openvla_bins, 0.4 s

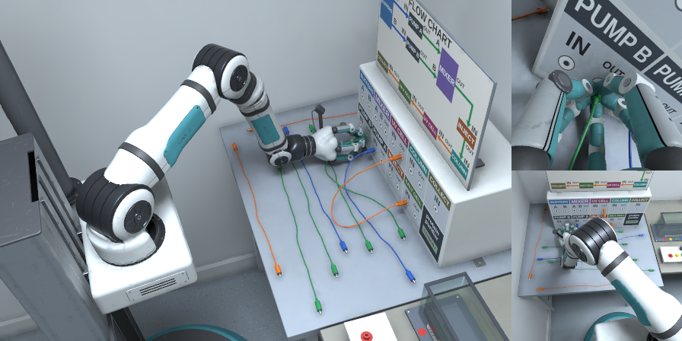R 301 -90 1602, 96 -14 26, 24 87 -44, 6, tips 0 -11 142, 11 -4 143, 6 8 141, -6 9 142, -11 -4 142. Camera 1170, -10 -69 -72

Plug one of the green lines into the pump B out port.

134 126 129 128 128 128 36 128 128 128 128 128 128 128 128 128 128 128 128 128 128 128
